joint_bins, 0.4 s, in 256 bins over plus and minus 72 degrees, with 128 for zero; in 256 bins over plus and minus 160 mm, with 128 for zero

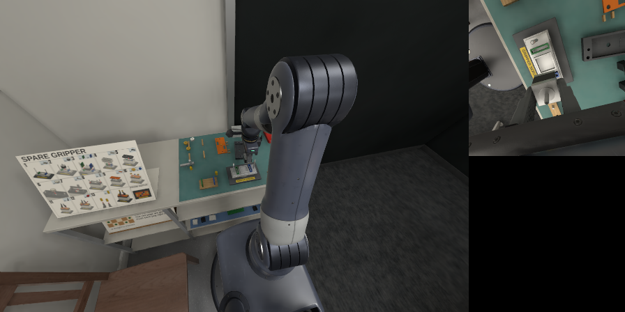R joints 4 26 102 0 52 -91, 437 -18 157, -1 0 -100, 100 -7 -1, 35. Torso joints 514. Base. Head -13 52. Camera 14 151 732, 60 -15 -79, -23 -97 1

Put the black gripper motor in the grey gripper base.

125 138 132 128 113 126 1 128 128 128 128 128 128
